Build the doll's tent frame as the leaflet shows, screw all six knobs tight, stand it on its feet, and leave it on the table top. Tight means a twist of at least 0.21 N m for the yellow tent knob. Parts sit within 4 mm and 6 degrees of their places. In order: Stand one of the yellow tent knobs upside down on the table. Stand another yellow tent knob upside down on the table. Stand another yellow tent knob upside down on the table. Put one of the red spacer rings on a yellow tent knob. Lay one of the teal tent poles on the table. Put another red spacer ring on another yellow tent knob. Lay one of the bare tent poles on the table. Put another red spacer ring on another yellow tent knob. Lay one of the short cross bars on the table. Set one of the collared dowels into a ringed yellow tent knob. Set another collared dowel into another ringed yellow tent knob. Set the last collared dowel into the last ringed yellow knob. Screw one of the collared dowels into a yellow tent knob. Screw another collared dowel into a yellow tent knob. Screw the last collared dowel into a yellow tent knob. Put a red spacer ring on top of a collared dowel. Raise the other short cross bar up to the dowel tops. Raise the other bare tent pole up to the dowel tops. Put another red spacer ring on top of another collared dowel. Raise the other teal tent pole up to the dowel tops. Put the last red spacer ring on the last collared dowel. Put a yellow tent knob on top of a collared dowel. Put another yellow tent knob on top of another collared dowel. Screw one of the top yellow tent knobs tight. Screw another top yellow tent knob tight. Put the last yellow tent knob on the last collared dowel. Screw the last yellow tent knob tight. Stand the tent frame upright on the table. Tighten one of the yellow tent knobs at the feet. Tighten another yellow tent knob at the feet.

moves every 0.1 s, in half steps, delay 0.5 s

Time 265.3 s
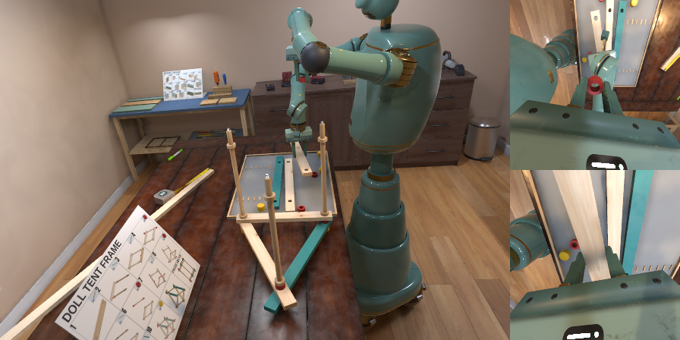C529 R529666593499600500401499486037e548583657 L535584585500600500405500532027e542549516

R475370524500438500500 L441494386
R475372524500438500500 L444496389499498502500
R477374523502438499500 L453496405499498502500
R477376521502440499500 L463496427
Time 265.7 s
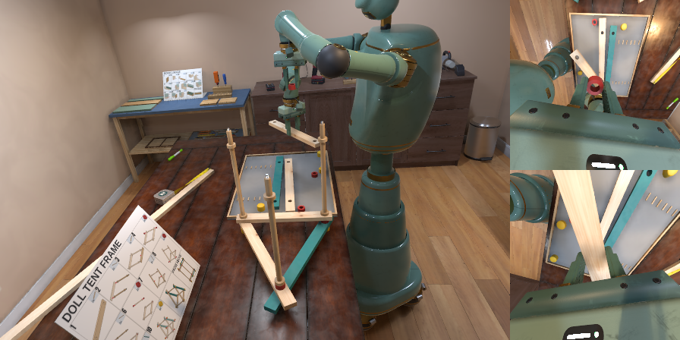C529 R524639598499600501417500444037e547563663 L523583561501600500405501530027e552548498

R481392520500448500500 L478496460498498501500
R486416516500460500500
R493452510500478500500
hold
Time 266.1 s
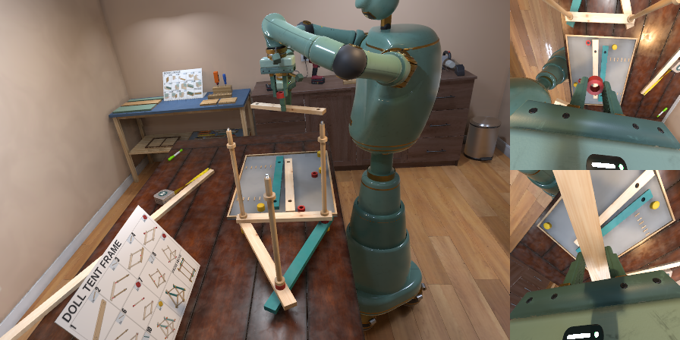C529 R519612603499600500450500413037e551546667 L511583537502600500404502528027e560548489

hold
hold
B500501500
B500504500
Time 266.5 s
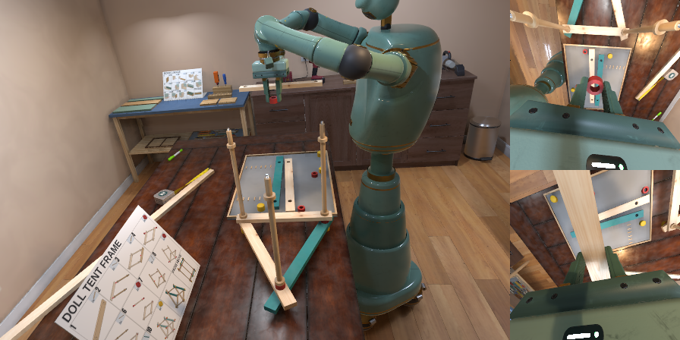C529 R514590607500600500486500401037e556535666 L507582527502600499404502527027e562548487

B500510500
B500516500
R500498494 B500521500
B500525500
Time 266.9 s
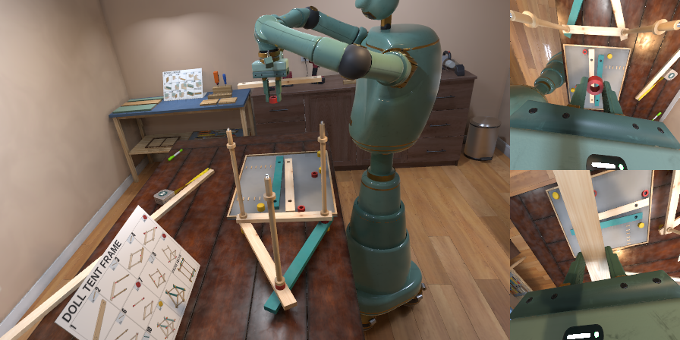C529 R514588607500600501489501401037e556534666 L506582527501600499404502527027e562548488

B499530500
B499534500
B500538500
L501500496 B500542500
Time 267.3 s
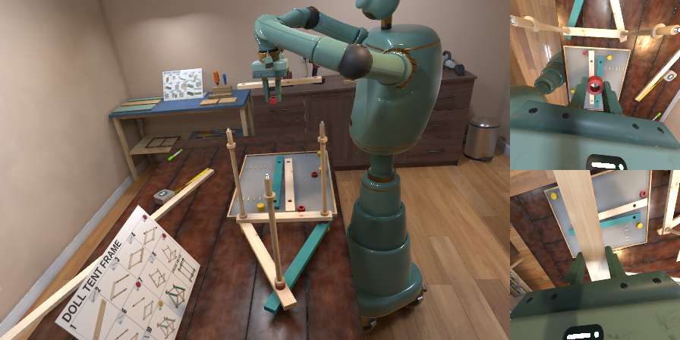C529 R514588604500600500489500401037e556534662 L506582524501600499404502527027e562548484

B499545501
B499547501
B499548500
B500551500
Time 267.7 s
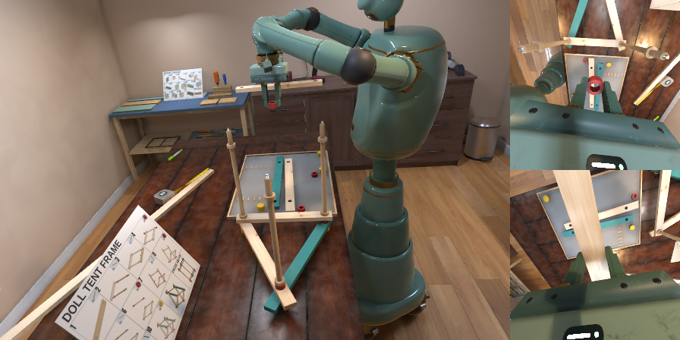C529 R512588591500600500489500401037e555534649 L505582511501600499404502527027e561548471

B500551500
B499552500
B499550500
B500550501
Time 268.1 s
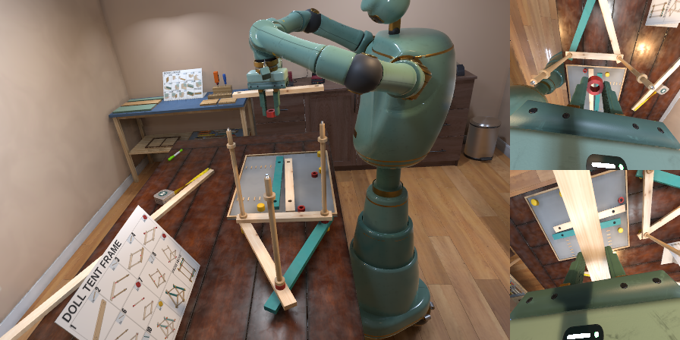C529 R511588572500600501489501401037e553534631 L503582491501600499404502527027e559548453

B499549501
B499546500
B500544500
B500541500
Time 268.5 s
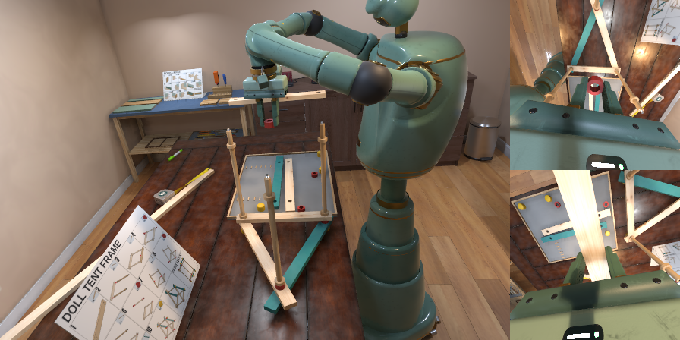C529 R508588547500600501489501401037e551534604 L501583467501600499404502527027e557548426

B499537500
B499532500
B500528500
B500523500
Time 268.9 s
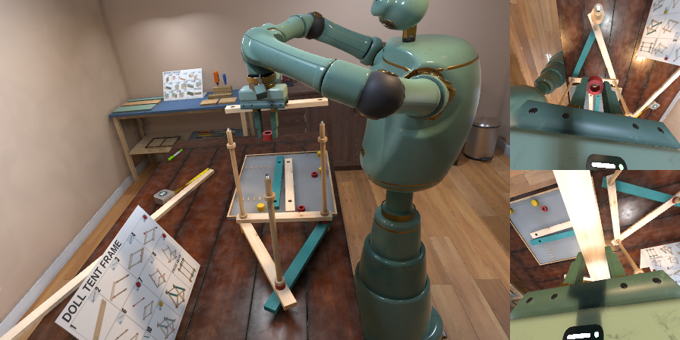C529 R507588527500600501489501401037e549534584 L499582447501600499404502527027e555548406

B500519500
B500514500
B500508500
hold
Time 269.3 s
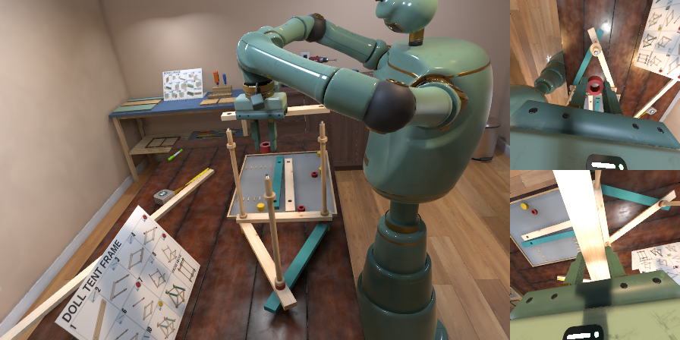C529 R505588513500600501489501401037e548534572 L498582433501600499404502527027e554548394

hold
hold
hold
hold
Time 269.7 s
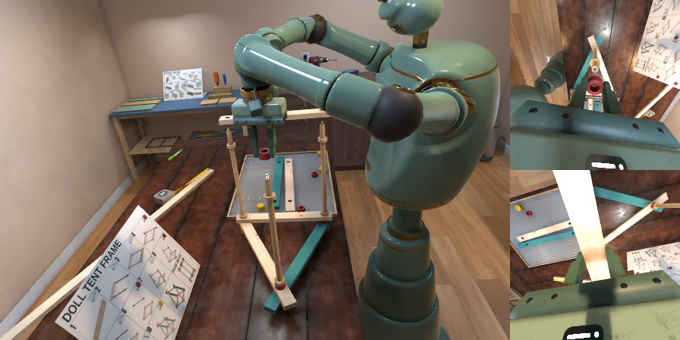C529 R504588505500600501489501401037e547534564 L497582425501600499404502527027e553548386

hold
hold
hold
hold
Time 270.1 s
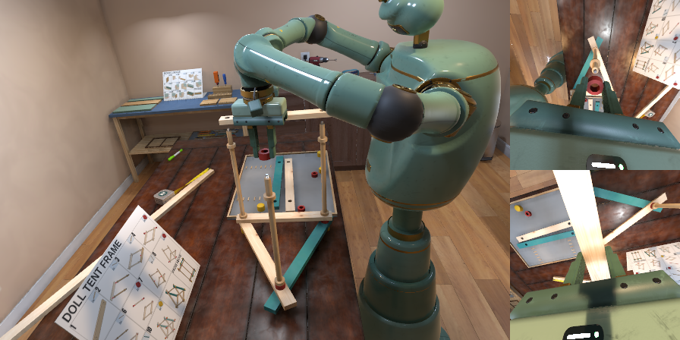C529 R504588505500600500489500401037e547534563 L497582425501600499404502527027e553548385

hold
hold
hold
hold
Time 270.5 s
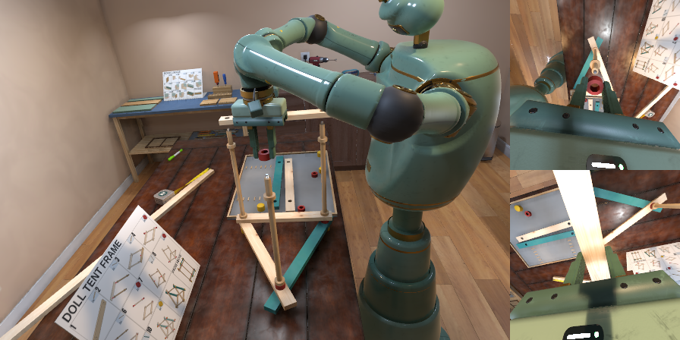C529 R504588504500600501489501401037e547534563 L497582424501600499404502527027e553548385

hold
hold
hold
hold
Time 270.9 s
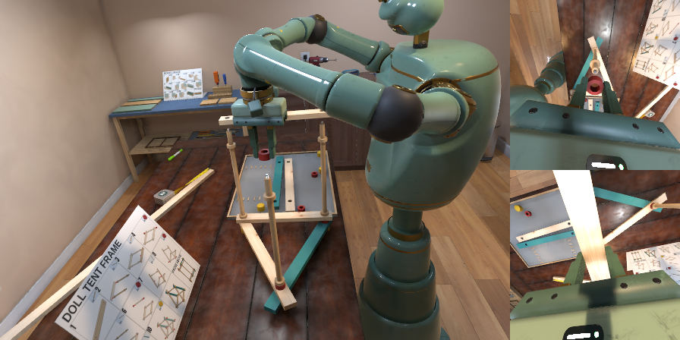C529 R504588505500600501489501401037e547534563 L497582424501600499404502527027e553548385

R499514498 L501528498
R498528494500498500500 L500554494
R498528494 L498556494500498500500
R499518496 L499544496
R500514500 L502530499
R502512501 L502520501
R502506501 L502510501
hold
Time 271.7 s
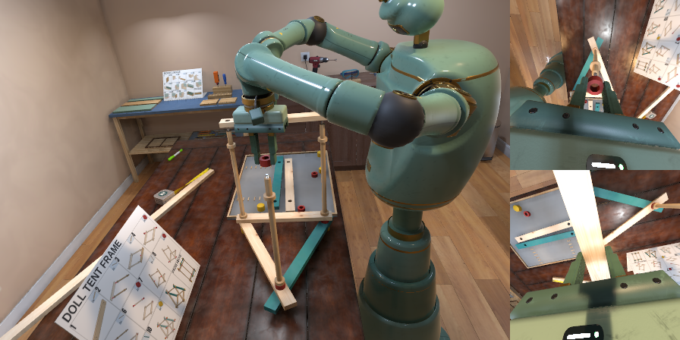C529 R504591504500600501490501401037e546535563 L497588424501600499404502527027e553551384

hold
hold
hold
hold
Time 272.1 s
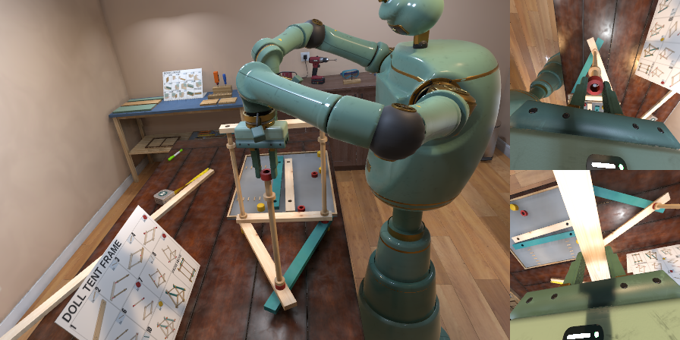C529 R504595504499600501490501400037e545537563 L497595423501600499403502526027e553555383

R500520500 L500520500
R500540500 L500540500
R500546500 L501546502
R500538500 L501538502
R502526501 L502526499
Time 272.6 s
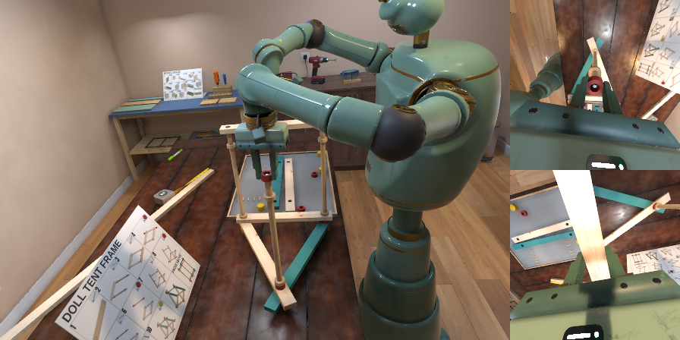C529 R504595504500600501490501400037e545537563 L497596423501600499403502526027e553555382

R502518501 L502516501
L502508501
R500502500 L500502500
hold
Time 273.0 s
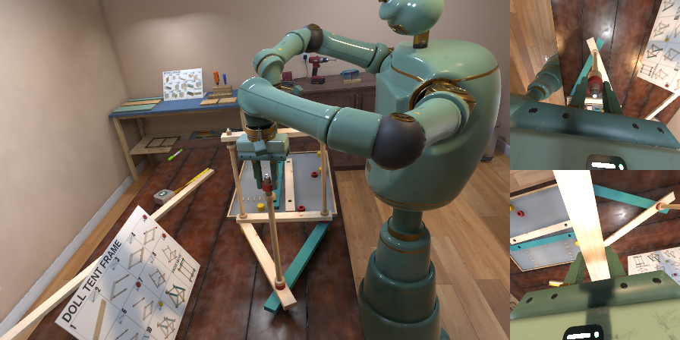C529 R504603504500600501490501400037e543541564 L497604423501600499403502526027e553559382

hold
R500500500500500500511 L502500501500500500513
hold
hold
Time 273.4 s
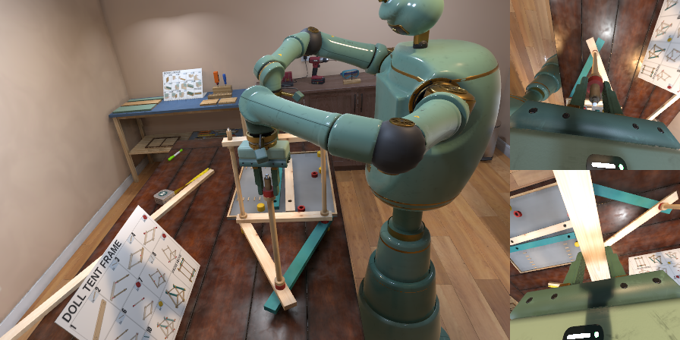C529 R504607504500600501490501400037e542543564 L497607423501600499403502526027e554561381

L500498500
R502494501 L500496500
R502476501 L500480500
R502456499 L502460499
R502446499 L502438501
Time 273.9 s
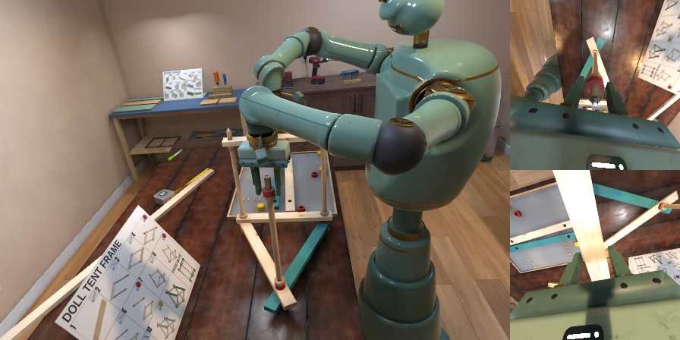C529 R504607504500600501490501400048e542543564 L497607424501600499403502526040e554561381

R502450499 L502428501
R502468501 L500434500
L500452500
R500498500 L500476500
